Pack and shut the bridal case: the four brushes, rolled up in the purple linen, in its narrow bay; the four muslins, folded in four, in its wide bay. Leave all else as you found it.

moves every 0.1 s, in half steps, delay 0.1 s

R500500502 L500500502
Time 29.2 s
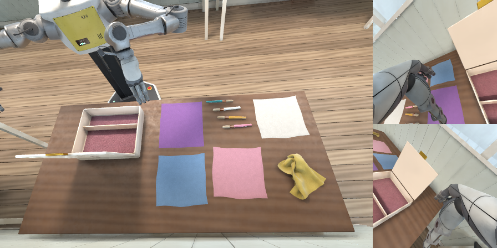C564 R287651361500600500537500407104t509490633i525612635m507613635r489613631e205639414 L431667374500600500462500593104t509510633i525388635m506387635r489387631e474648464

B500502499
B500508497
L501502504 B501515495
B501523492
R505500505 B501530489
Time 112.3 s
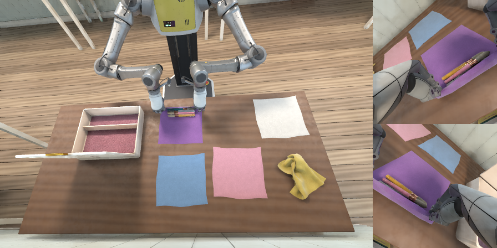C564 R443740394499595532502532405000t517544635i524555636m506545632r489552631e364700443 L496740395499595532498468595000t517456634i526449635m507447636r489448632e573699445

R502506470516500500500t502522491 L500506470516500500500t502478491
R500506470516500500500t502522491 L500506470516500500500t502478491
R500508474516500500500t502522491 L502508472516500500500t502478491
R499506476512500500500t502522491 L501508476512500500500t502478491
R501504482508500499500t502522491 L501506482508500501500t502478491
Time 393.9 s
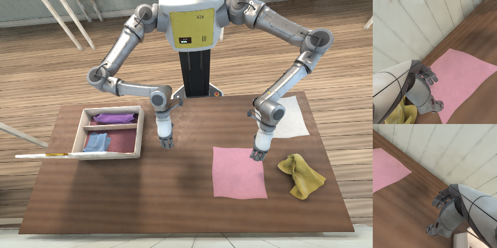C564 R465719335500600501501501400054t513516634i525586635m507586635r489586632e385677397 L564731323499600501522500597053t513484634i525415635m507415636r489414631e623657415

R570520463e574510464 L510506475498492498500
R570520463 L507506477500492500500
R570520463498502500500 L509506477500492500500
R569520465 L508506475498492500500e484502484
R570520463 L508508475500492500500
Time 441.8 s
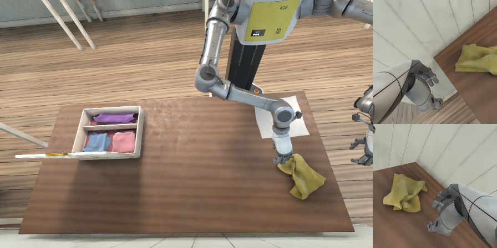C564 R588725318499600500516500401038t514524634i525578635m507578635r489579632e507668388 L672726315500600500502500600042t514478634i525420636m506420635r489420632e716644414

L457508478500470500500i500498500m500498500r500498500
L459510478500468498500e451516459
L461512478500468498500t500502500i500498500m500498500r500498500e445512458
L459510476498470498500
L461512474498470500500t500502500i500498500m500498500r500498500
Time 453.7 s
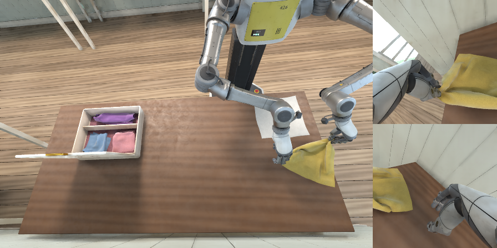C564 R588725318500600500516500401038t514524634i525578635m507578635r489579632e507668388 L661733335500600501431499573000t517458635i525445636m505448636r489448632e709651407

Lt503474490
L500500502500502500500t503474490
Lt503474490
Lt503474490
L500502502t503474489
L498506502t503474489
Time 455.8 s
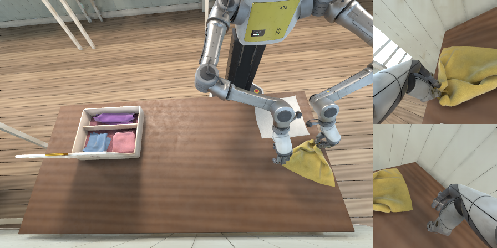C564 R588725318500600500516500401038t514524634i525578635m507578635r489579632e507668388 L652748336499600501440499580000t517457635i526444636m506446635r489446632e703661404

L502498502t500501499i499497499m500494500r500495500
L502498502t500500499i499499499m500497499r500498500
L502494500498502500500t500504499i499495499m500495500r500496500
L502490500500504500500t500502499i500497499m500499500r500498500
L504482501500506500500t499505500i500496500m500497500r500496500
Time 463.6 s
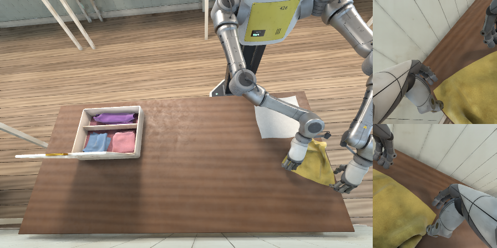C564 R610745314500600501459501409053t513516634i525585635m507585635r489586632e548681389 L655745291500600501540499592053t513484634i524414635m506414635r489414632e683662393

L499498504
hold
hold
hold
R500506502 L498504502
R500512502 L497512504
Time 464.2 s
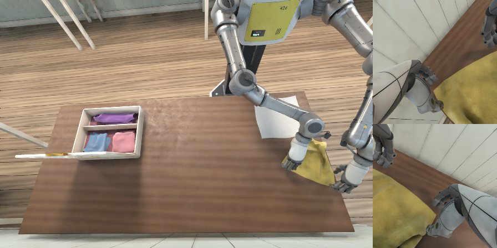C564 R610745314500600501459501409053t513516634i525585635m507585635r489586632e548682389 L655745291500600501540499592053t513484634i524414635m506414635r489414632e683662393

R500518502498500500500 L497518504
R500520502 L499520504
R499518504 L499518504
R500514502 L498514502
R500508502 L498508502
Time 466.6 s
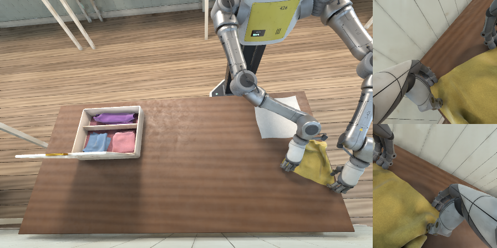C564 R610751314500600500459500409044t514521634i525581635m507580635r489579632e550685391 L655751291500600501540499592042t514477634i524419635m506419635r489419632e681666393

Rt501504500i500495500m500495500r500494500 L499502504i500504500m500505500r500506500
Rt501504500i500495500m500495500r500494500 L499504504t501496500i500504500m500505500r500506500
Rt501504500i500495500m500495500r500494500 Lt501496500i500504500m500505500r500506500
R500502502t501505500i500495500m500495500r500494500 L498502502i500504500m500505500r500506500
Rt501505500i500495500m500495500r500494499 Lt501496500i500504500m500505500r500506500
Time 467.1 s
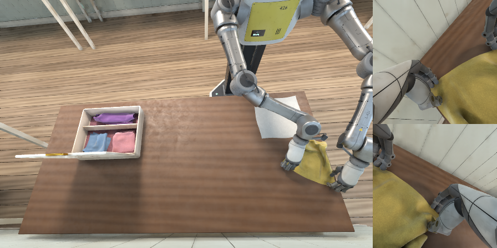C564 R610751314500600500459500409033t514524634i525574635m507573635r489570632e550685391 L656751291500600501540499592030t515472634i524425635m506427635r489428632e681666393

R500504502t501505500i500495500m500495500r500494499 Lt501496500i500504500m500505500r500506500
Rt501505500i500495500m500495500r500494500 L499504504t501496500i500504500m500505500r500506500
Rt501505500i500495500m500495500 Lt501496500i500504500m500505500r500506500
R498504502t501505500i500495500m500495500r500495500 Lt501496500i500504500m500505500r500506500
Rt501506500i500495500m500495500r500494500 Lt501496500i501504500m500505500r500506500
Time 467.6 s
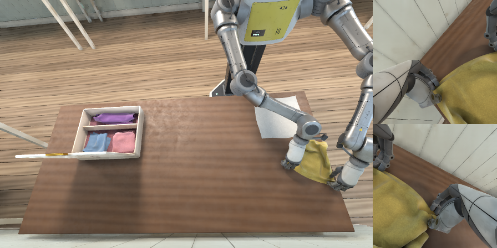C564 R611751314500600500459501409018t515531634i525566636m507564635r489561632e550685391 L655751291500600501540500592017t516466634i524432635m506435635r489438632e681667393

Rt501506500i500495500m500495500 Lt501496500i501504500m500505500r500506500
Rt501506500i500494500m500495500r500495500 Lt501496500i500504500m500505500r500506500
Rt501506500i500494500m500495500r500494500 L497502504t501496500i500504500m500505500r500506499
Rt501506500i500494500m500495500 Lt501495500i500504500m500505500r500505499
Rt501506500i500493500m500495500 L500504502500502500500t501495500i500504500m500505500
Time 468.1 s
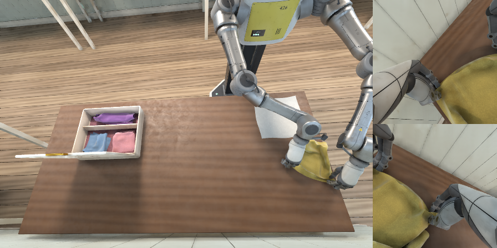C564 R610751314500600500459501409004t516538635i525559636m507557636r489553632e550685391 L655751291500600501540499592005t517461634i525438635m507442635r489447631e681667393

R498504502t501507500i500493499m500494500 Lt501495500i500504500m500505500
Rt501504499i499495499m500498499 Lt501495500i500504500m500505500
Rt502513496i498491497m499495497 L497504504t501493499i500504500m500501499
R500504502t503522492i496487495m499492496 L497504504t501497499i500505500m500500499
Rt503528490i496485494m499491496 Li500505500
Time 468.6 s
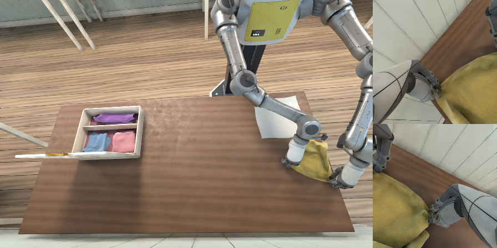C564 R610751314500600500459500409000t517539635i526554636m506554636r489552632e550685391 L655751291500600501541499591000t517459635i525442636m507444636r489449631e681667393

Rt503527490 Li500506499
Rt503527490 L499502504t501491498i499503498m500502499
R498504502t503526490 Lt502483495i498506497m499504498
Rt503526490 Lt503475491i497510495m499507497
Rt503526490 L498504502t503475490i497512495
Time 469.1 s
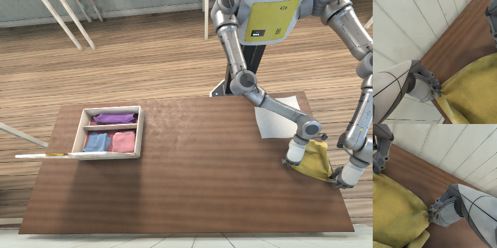C564 R610751314500600500459500409000t517540635i527553635m506554636r489552632e550685391 L655751291500600501541499591000t517457635i526444636m506443636r489449631e681667393

Rt503526490 Lt503476490
Rt503526490 Lt503476490
Rt503526490 Lt503476490
Rt503526490 Lt503476490
Rt503526490 Lt503476490
Rt503526490 Lt503476490
Rt503526490 Lt503476490
R500502502t503526490 L500502502t503476490
R500500502t503526490 L500498502t503476490
R498492502t503526490 L499492504t503476490
R498484502t503526490 L499484504t503476490
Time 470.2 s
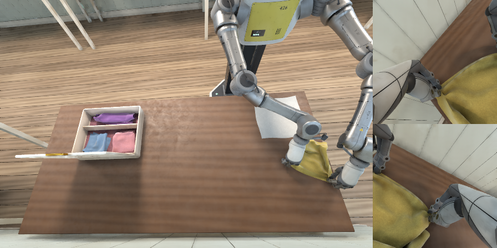C564 R610751314500600500459500409000t517540635i527553635m506554636r489552632e549684391 L655751291500600501541499591000t517457635i526444636m506444636r489449631e681666393

R499478504t503526490 L499476504t503476490
R499476504t503526490 L499474504t503476490
R500476502t503526490 L497476504t503476490
R498476502t503526490m500492496 L497476504500498500500t503477490
R497476504502500500500t503526490 L499476504t503477490
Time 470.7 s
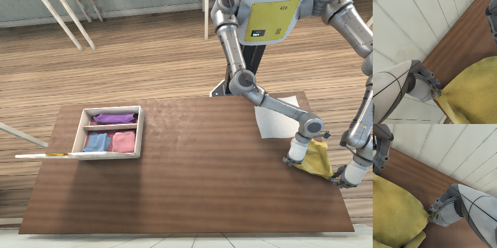C564 R610745314500600500459500409000t517541635i527553636m506554636r489552632e548682390 L656745291500600501541499591000t517457635i526444636m506444636r489449631e684662393

R497478504t503526490 L499476504t503477490
R497484504t503526490 L497480504t503477491
R500490502t503526490 L497486504t503477491
R500494502t503526490 L499494504t503477491
Rt503526490 L499498504t503477490
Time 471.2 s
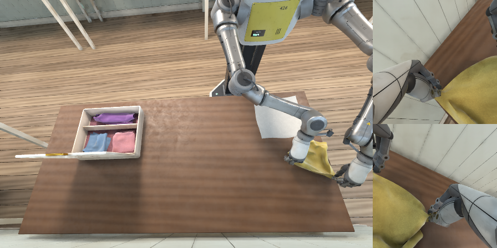C564 R610740314500600501459501409000t517541635i527553635m507554636r489552632e547680388 L655740291500600501540499592000t517456635i526443636m506444636r489449631e686658394

Rt503526490 Lt503477490
R500500502t503526490 Lt503477490
Rt503526490 Lt503477491
Rt503526490 Lt503477491
Rt503526490 Lt503477491
R498498502t503526490 L500498502t503477490
R497494504t503526490 L499494504t503477490
R497486504500498500500t503526490 L497486506t503477490
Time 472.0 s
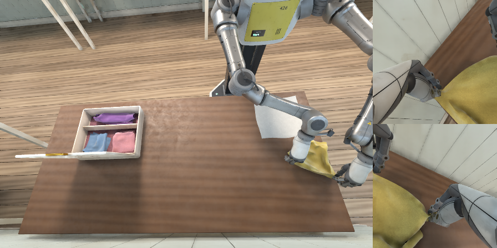C564 R610739314500600501460501409000t517541635i527553635m507554636r489552632e546679388 L656739292500600501540499592000t517456635i526443636m506444636r489449631e687658394

R495476503t503526490 L497474508t503477490e504472503
R493464505500498500500t503526490 L496462512500498498500t503477490e508464501
R493454507t503526490 L496448512t503477491e515460506
R493448507500498500500t503526490 L494444513500498500500t503477491e515460508
R493444507500496500500t503526490e479468489 L496440516500496500500t503477491e517456510
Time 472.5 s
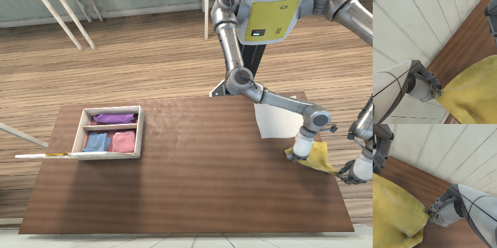C564 R609730315500600501461501408000t517541635i527553635m507554636r489552632e544676387 L655729293501600501539499592000t517456635i526443636m506444636r489449631e689650395

R493442507t503526490 L494442515500496500500t503477490e514456512
R491442507500498500500t503526490 L494438515t503477490
R491444509500496498500t503526490 L494440517500498500500t503477490
R488444511500496498500t503526490 L493442521500496500500t503477490
R486444512500496500500t503526490 L490444525502494500500t503477491
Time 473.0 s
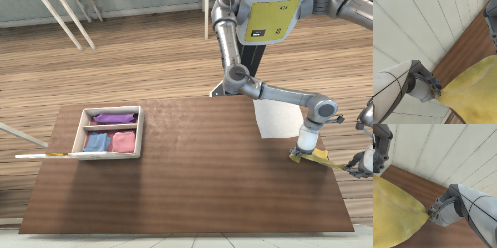C564 R607713317501600500465501406000t517541635i527553635m507554636r489552632e536666384 L654711298501600500535500593000t517456635i526443636m506444636r489449631e695635399

R484444514500494500500t503526490 L486446528502494500500t503477491
R481446518502492500500t503526490e473468494 L484448530500494500500t503477491e510458516
R477448517502494500500t503526490e470468496 L483448532500494500500t503477490e510458518
R477450519500494500500t503526490e470472498 L483450534500494500500t503477490e510462518
R477450519500492500500t503526490 L483452534502492500500t503477490
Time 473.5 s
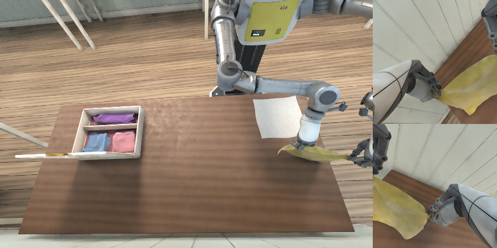C564 R602698321501600500470500405000t517541635i527553636m507554636r489552632e528659383 L650697306501600500530500596000t517456635i526443636m506444636r489449631e699624405

R475450519502492500500t503526490 L481450536502492500500t503477490
R473452520502492500500t503526490 L479452535500494500500t503477490
R471454522500492500500t503526490 L475456537500494500500t503477491
R464460523500492500500t503526490 L468462538502492500500t503477491
R457468522502494500500t503526490 L463468537502492500500t503477491
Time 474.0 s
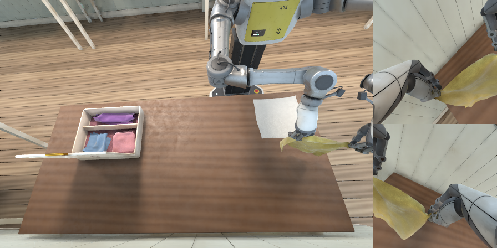C564 R594685327501600500478500402000t517541635i527553635m507554636r489552632e517653384 L644684315500600500522500597000t517456635i526443636m506444636r489449631e702615410

R450476523502494500500t503526490 L456478538500494500500t503477490
R448484525500494500500t503526490 L452486538500494500500t503477490e486480500
R448490525500494502500t503526490e443492514 L450492538502494500500t503477490e480480495
R446492525502494502500t503526490 L449492535502494500500t503477490
R446492525502494500500t503526490 L447494535500494500500t503477490
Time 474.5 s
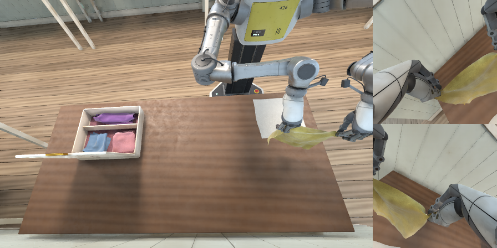C564 R581680333500600500484500401000t517540635i527553635m507554636r489552632e502651387 L631680325500600501516499599000t517456635i526443636m506444636r489449631e699610410

R446494525502494500500t503526490 L446494537500494500500t503477490
R446494525502494500500t503526490 L448494537500496500500t503477490
R446494527500494500500t503526490 L448494537500496500500t503477490
R446494527500494500500t503526490 L449494535500494498500t503477491e467482489
R446492525502494500500t503526490 L449492535500494498500t503477491e465480491
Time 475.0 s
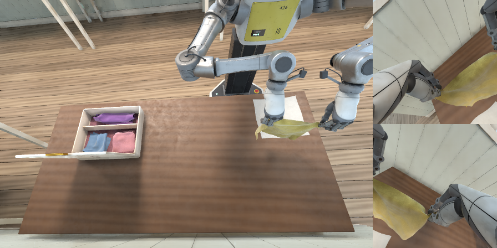C564 R566678340501600500490500401000t517540635i527553635m507554636r489552632e486652394 L617678334501600500511500599000t517456635i526443636m506444636r489449631e693607408

R446494525502494500500t503526490 L448494537502494500500t503477490e467484489
R448494525500494500500t503526490 L451494536502494500500t503477490e467488489
R448496527500494500500t503526490 L450496538500496500500t503477490i496513494e465488489
R448498527502494500500t503526490 L448498537500496500500t503477490e463488489
R447500529502496500500t503526490 L448500537500496500500t503477490e460490486
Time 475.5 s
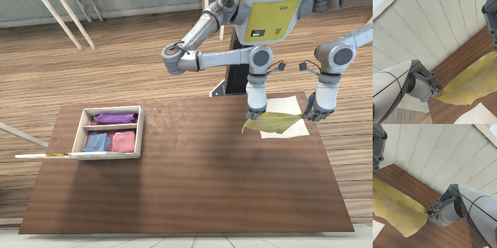C564 R551677346501600500495500400000t517540635i527553635m507554636r489552632e471651404 L603677344501600500506499600000t517456635i526443636m506444636r489449631e683602405

R449502529500496500500t503526490 L451502536500496500500t503477491e459490488
R449502529t503526490 L451504536500496500500t502477491
R449504529502498500500t503526490 L450504538500496500500t502477491
R449504531502496502500t503526490 L450506538t502477490
R449504531t503526490e452486554 L450506538500498500500t502478490
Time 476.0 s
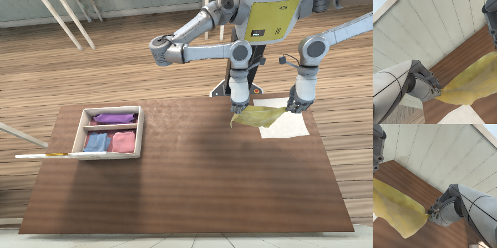C564 R537677354500600501499501400000t517541635i527553635m507554636r489552632e458649416 L589677354501600500502500600000t517455635i526443636m506443636r489449631e672600402

R449504529500496500500t503526490e456480558 L450504538500496500500t502478490
R451506532t503526490e459484559 L450504538t502477490
R453504532500498500500t503526490 L451506536500498500500t502477491
R456504528500498500500t503526490 L457506532t502477491
R462504523502498500500t503526490 L464502527500498500500t502477491e460490496
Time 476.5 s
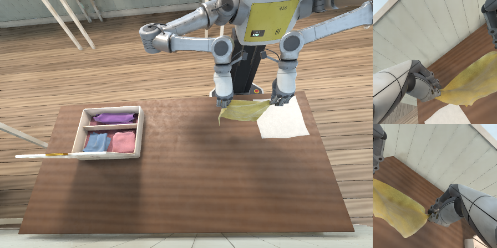C564 R523679362500600500501500400000t517541635i527553635m507554636r489552632e447645433 L575679363501600500499500600000t517456635i526443636m506443636r489449631e659599400

R471502516502498500500t503526490 L473502522t502477491e466490499
R482502512500498500500t503526490 L484504516500498500500t502478490
R493502509t503526490 L492504511t502478490
Rt503526490 Lt502478490
R502500502t503526490 L502500502t502477491
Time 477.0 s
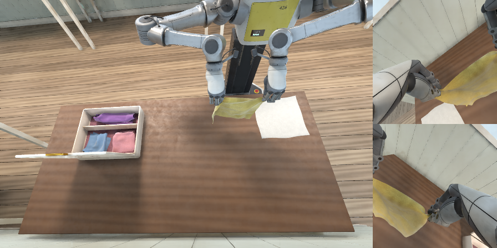C564 R518679365501600501502501400000t517541635i527553635m507554636r489552632e444642440 L570679366501600500498500600000t517456634i526443636m506444636r489449631e654597400

Rt503526490 Lt502477491
Rt503526490 Lt502477491
Rt503526490 Lt502477491
Rt503526490 Lt502478490
R504500503t503526490 L504502503t502478490
Rt503526490 Lt502478490
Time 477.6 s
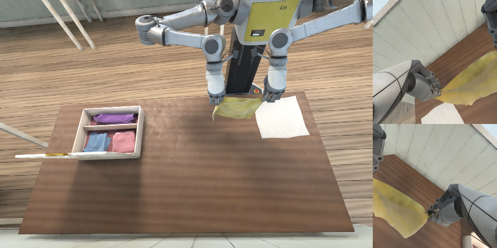C564 R519679365501600501502501400000t517541635i527553635m507554636r489552632e444642440 L570679366501600500498500600000t517456634i526443636m506444636r489449631e654597400

Rt503526490 L504500501t502477491
Rt503526490 Lt502477491
Rt503526490 Lt502477491
Rt503526490 Lt502477491
Rt503526490 Lt502478490
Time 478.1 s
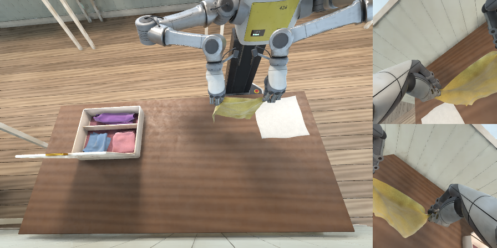C564 R519679365501600501502501400000t517541635i527553635m507554636r489552632e444642439 L571679366501600500498500600000t518455635i526443636m506443636r489449631e654597400

Rt503526490 Lt502478490
Rt503526490 Lt502478490
Rt503526490 Lt502477491
Rt503526490 Lt502477491
Rt503526490 Lt502477491
Rt503526490 Lt502477491
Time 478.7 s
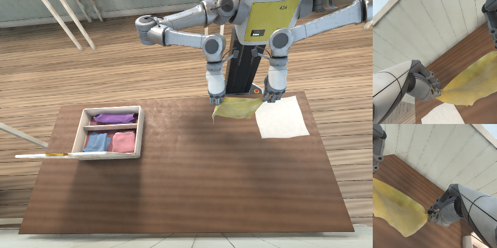C564 R519679365501600501502501400000t517541635i527553635m507554636r489552632e444642439 L571679366501600500498500600000t518455635i526443636m506443636r489449631e654597400

Rt503526490 Lt502478490
Rt503526490 Lt502478490
Rt503526490 Lt502478490
Rt503526490 Lt502477491
Rt503526490 L504502503t502477491
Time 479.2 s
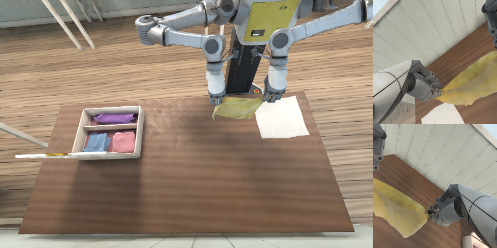C564 R519679365501600501502501400000t517541635i527553635m507554636r489552632e444642439 L571679366501600500498500600000t517456634i526443636m506444636r489449631e654597400

R500500502t503526490 Lt502477491
Rt503526490 L506500503t502477491
R498500502t503526490 L506500501502500502500t502478490
R498500502t503526490 L506500501t502478490
R498500502t503526490 L506502501t502478490
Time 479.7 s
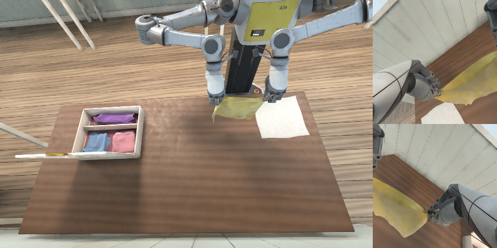C564 R518679365501600501502501400000t517541635i527553636m507554636r489552632e444642440 L572679366500600501498499600000t517456634i526443636m506444636r489449631e655598400

R498500502t503526490 L506502501t502477491
R498500502t503526490 L506500501t502477491
R498500502500500502500t503526490 L506500501t502477491
Rt503526490 Lt502478491
Rt503526490 Lt502478490
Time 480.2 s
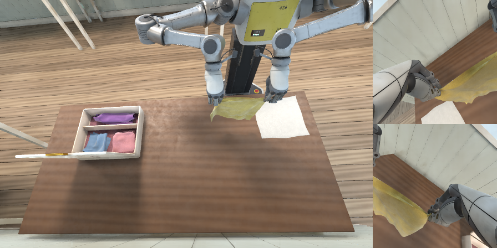C564 R517679364500600501502501400000t517541635i527554636m507554636r489552632e444642440 L572679366500600501498499600000t518455635i526443636m506444636r489449631e656598400

R500502502t503526490 Lt502478490
Rt503526490 L504502503t502478491
R500500502t503526490 Lt502477491
Rt503526490 Lt502477491
Rt503526490 Lt502477491
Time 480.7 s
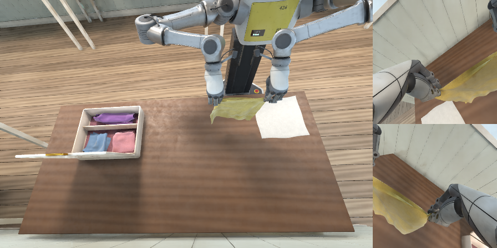C564 R517679364500600501502501400000t517541635i527554636m507554636r489552632e444642440 L572679366500600501498499600000t518455635i526443636m506444636r489449631e656598400

Rt503526490 Lt502478490
Rt503526490 Lt502478490
Rt503526490 Lt502478490
Rt503526490 Lt502478491
Rt503526490 Lt502477491
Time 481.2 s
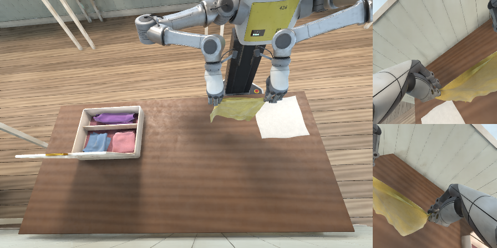C564 R517679364500600501502501400000t517541635i527554636m507554636r489552632e444642440 L572679366500600501498499600000t517456634i526443636m506444636r489449631e656598400

Rt503526490 Lt502477491
Rt503526490 Lt502477491
Rt503526490 Lt502478491
Rt503526490 Lt502478490
Rt503526490 Lt502478490
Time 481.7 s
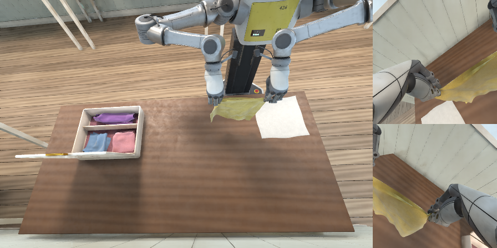C564 R517679364500600501502501400000t517541635i527554636m507554636r489552632e444642440 L572679366500600501498499600000t518455635i526443636m506444636r489449631e656598400

Rt503526490 Lt502478490
Rt503526490 Lt502477491
Rt503526490 Lt502477491
Rt503526490 Lt502477491
Rt503526490 Lt502478491
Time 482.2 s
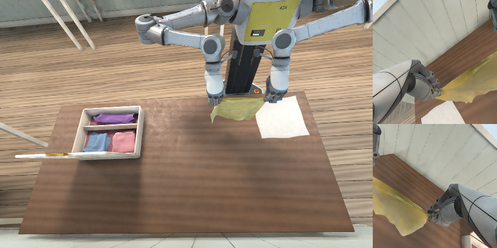C564 R517679364500600501502501400000t517541635i527554636m507554636r489552632e444642440 L572679366500600501498499600000t518455635i526443636m506444636r489449631e656598400

Rt503526490 Lt502478490
Rt503526490 Lt502478490
Rt503526490 Lt502478490
Rt503526490 Lt502477491
Rt503526490 Lt502477491
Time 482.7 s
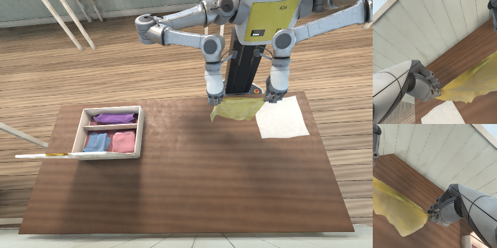C564 R517679364500600501502501400000t517541635i527554636m507554636r489552632e444642440 L572679366500600501498499600000t517456635i526443636m506444636r489449631e656598400

Rt503526490 Lt502477491
Rt503526490 L504500501t502478491
R500500498t503526490 L505500497t502478490
R501502492t503526490 L503502492t502478490
R500502484t503526490 L502504484t502478490
R500502474t503526490 L504504474t502477491
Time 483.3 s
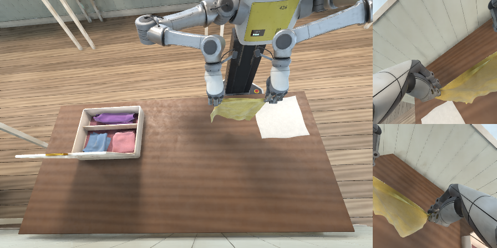C564 R517679363500600501502501400000t517541635i527554636m507554636r489552632e444643439 L572679364500600501498499600000t517456634i526443636m506444636r489449631e656599400

R501504464t503526490 L503504464t502477491
R500504458t503526490 L502504458t502477491
R500504456t503526490 L500504456t502478491
R500504456t503526490 L500504454t502478490e493512493
R500504454t503526490 L500502454t502478490
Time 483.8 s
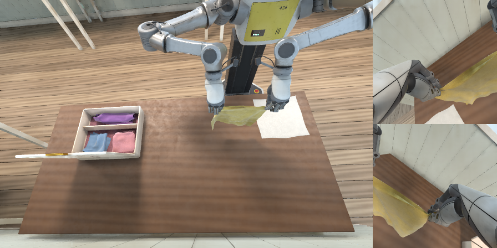C564 R517680353500600501502501400000t517541635i527554636m507554636r489552632e447646433 L572680354500600502498498600000t518455635i526443636m506444636r489449631e655602398

R500504454t503526490 L502502454t502478490
R500504454t503526490 L502504454t502477491
R500504454t503526490 L500504454t502477491
R500502454t503526490 L500504454498498500500t502477491
R500504454t503526490 L500504454t502478491e485514492
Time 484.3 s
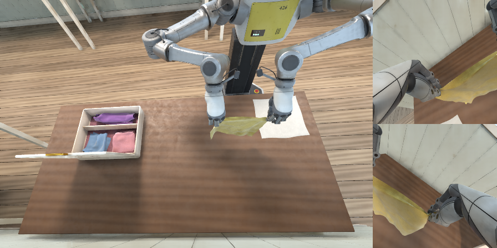C564 R517681339500600501502501400000t517541635i527554636m507554636r489552632e453650423 L571681340500600502498498600000t518455635i526443636m506444636r489449631e652607395

R500506454t503526490 L500506454t502478490e483516492
R500506454t503526490 L500506454t502478490e485520492
R502506454t503526490 L500508454t502478490e487522492
R502508456t503526490 L500508454498500502500t502477491e483522490
R500510456t503526490 L502510454t502477491
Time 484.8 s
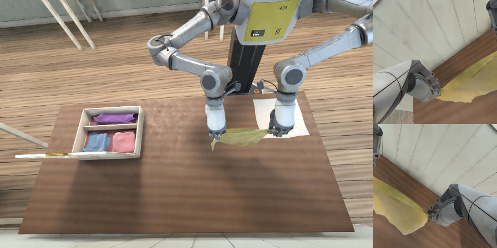C564 R516682325500600501502501400000t517541635i527554636m507554636r489552632e459653415 L570682327500600502497498600000t517456634i526443636m506444636r489449631e647612393

R500512456t503526490 L502512454t502477491
R502514456t503526490 L502512454t502478491
R500514456t503526490 L502512456t502478490
R500514456t503526490 L502514456t502478490
R502514458t503526490 L500516456t502478490
